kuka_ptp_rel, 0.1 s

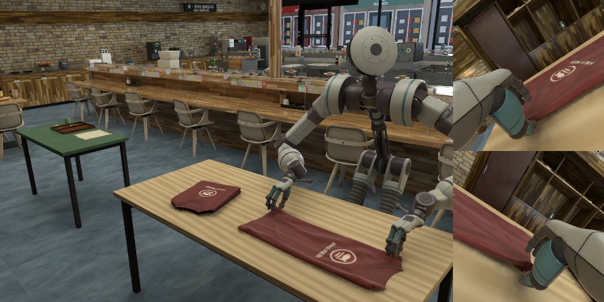R joints 27 46 -36 124 -20 -55 66, 624 -208 37, 47 0 -88, 88 -1 47, 50, tips 21 23 153, 30 93 155, 6 93 155. L joints 15 65 -22 117 -14 -33 78, 625 395 36, 46 -1 -89, -89 1 -46, 50, tips 22 -24 153, 30 -94 155, 6 -94 154. Torso joints 450. Base. Camera 2020 899 909, -66 -69 -30, -71 70 -4

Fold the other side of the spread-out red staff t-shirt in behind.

R: PTP_REL {A1 0.03, A2 0.04, A3 0.03, A4 0.14, A5 0.11, A6 -0.11, A7 -0.07}
R: GRIP(50.7)
L: PTP_REL {A1 -0.05, A2 0.03, A3 0.05, A4 0.05, A5 0.01, A6 -0.02, A7 0.01}
L: GRIP(52.0)
